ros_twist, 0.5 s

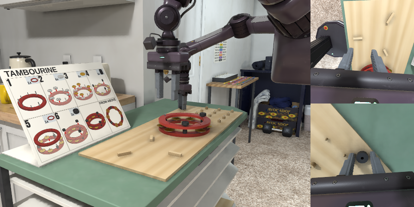R 600 -311 24, 0 0 -100, 80 -59 0, 35. L 381 243 195, 0 0 -100, 99 -12 0, 40. Base. Camera 24 887 334, 51 -83 -22, -85 -52 0

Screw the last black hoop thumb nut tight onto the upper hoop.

right_twist: {linear: {x: 0.000, y: 0.001, z: 0.025}, angular: {x: 0.00, y: 0.00, z: 0.00}}
right_gripper: {position: 0.017}
left_twist: {linear: {x: 0.000, y: 0.000, z: 0.000}, angular: {x: 0.00, y: 0.00, z: 0.00}}
left_gripper: {position: 0.040}
cmd_vel: {linear: {x: 0.000, y: 0.000}, angular: {z: 0.000}}
